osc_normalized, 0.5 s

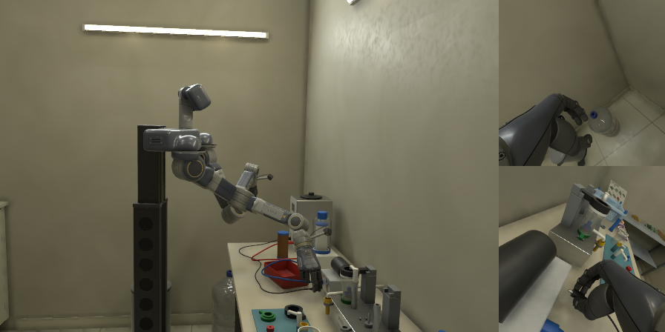R 562 -334 47, 15 1 -99, 11 -99 0, 10, tips 15 33 124, 24 57 125, 7 58 125, -10 43 56, -22 42 51. L 321 477 175, 0 -1 -100, 4 -100 1, 24, tips 15 -27 125, 24 -66 125, 6 -66 125, -10 -40 66, -21 -39 59. Base. Camera 352 -1737 622, -3 99 -10, 100 3 2

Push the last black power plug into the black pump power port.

[0.026, 0.008, -0.001, 0.008, -0.004, -0.002, 1.00, 0.000, 0.000, 0.000, 0.000, 0.000, 0.000, 0.000, 0.000, 0.000, 0.000, 0.000, 0.000, 0.000, 0.000, 0.000, 0.000, 0.000, 0.000, 0.000, 0.000, 0.000, 0.51, 0.000, 0.000, 0.000, 0.000, 0.000, 0.000, 0.000, 0.000, 0.000, 0.000, 0.000, 0.000, 0.000, 0.000, 0.000, 0.000, 0.000, 0.000]
